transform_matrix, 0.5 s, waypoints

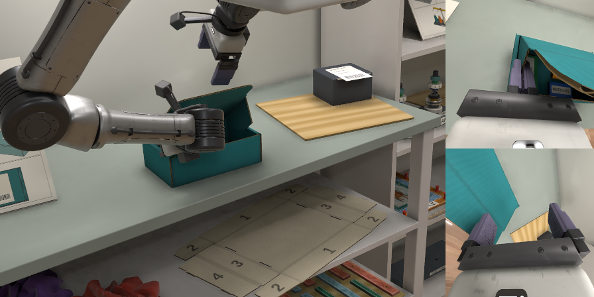R 387 -42 227, 56 1 -83, 81 -25 54, 94. L 359 96 93, 91 -6 -41, -5 -100 3, 2. Base. Camera -766 697 603, 77 -50 -39, -56 -83 -5
right matrix: 0.204 0.805 0.556 0.387 0.968 -0.251 0.009 -0.042 0.147 0.537 -0.831 0.227; gripper: 0.094
left matrix: 0.412 -0.048 0.910 0.359 0.009 -0.998 -0.057 0.096 0.911 0.031 -0.411 0.093; gripper: 0.002
base: 0.000 0.000 0.000

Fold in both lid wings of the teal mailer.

right matrix: 0.074 0.864 0.499 0.387 0.997 -0.065 -0.035 -0.007 0.002 0.500 -0.866 0.200
left matrix: 0.411 -0.048 0.910 0.359 0.009 -0.998 -0.057 0.096 0.911 0.031 -0.410 0.093; gripper: 0.020
